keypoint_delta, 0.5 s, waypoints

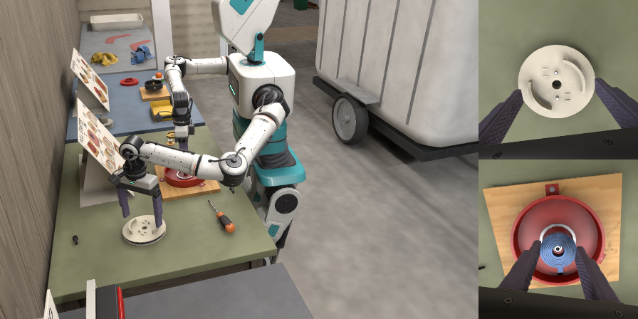R -213 801 1384, 0 100 0, -5 0 100, 55. L -317 829 1067, 0 100 0, -92 0 40, 116. Base. Camera 1745, 0 50 87, 100 0 0

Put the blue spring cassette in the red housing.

R500512500499501509500501489 L500500500 B500500500
